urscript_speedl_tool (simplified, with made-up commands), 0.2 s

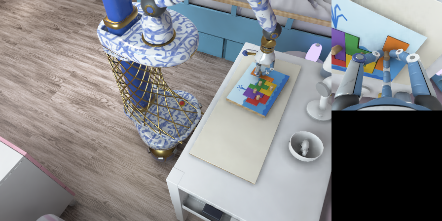R 374 995 902, 1 100 -1, 70 0 71, 15, tips 0 -16 146, 14 8 146, -12 7 146. Base. Camera 1729, -8 81 58, 100 10 0

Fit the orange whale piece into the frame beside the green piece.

speedl(in_tool([0.004, -0.004, -0.054, 0.00, 0.00, 0.00]), a=5)
rq_move(195)
set_thumb([0.000, -0.047, 0.000])
set_index([0.042, 0.025, 0.000])
set_middle([-0.049, 0.028, 0.000])
set_base([0.000, 0.000, 0.00])
